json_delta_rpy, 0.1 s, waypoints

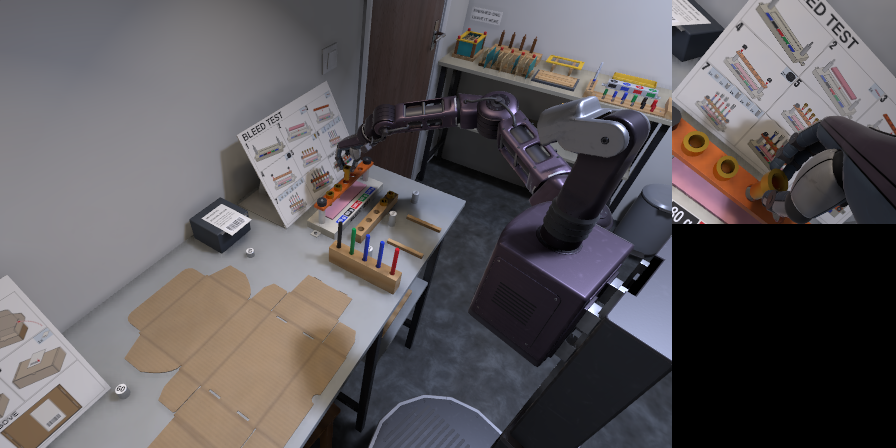R 652 -98 152, 0 0 -100, 96 28 0, 17, tips 12 24 104, 21 52 105, 5 53 105, -8 36 47, -19 35 43. Base. Camera -58 574 843, 54 -49 -69, -65 -76 3

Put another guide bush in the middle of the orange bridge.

{"arm": {"position": {"x": 2.5, "y": -0.2, "z": -5.3}, "rotation": {"roll": -0.3, "pitch": -0.1, "yaw": -0.1}, "grip": 0.02, "thumb": {"thumb_x": 0.7, "thumb_y": 11.3, "thumb_z": -3.0}, "index": {"index_x": -1.3, "index_y": -3.6, "index_z": -0.6}, "middle": {"middle_x": -0.2, "middle_y": -5.5, "middle_z": -2.3}, "ring": {"ring_x": -0.1, "ring_y": -0.6, "ring_z": 0.5}, "little": {"little_x": 0.3, "little_y": 0.1, "little_z": 0.3}}, "base": {"forward": 0.0, "left": 0.1, "turn_left": 0.0}}
